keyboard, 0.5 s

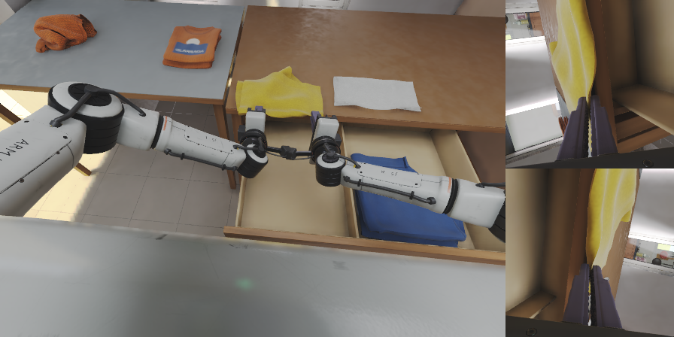R 195 507 479, 9 34 93, 3 -94 34, 4. L 19 506 500, 9 34 93, -3 94 -34, 5. Base. Head 6 60. Camera 669, 0 87 50, 100 0 0

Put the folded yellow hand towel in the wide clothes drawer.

R> x4 L> d5 f6 s3 z45
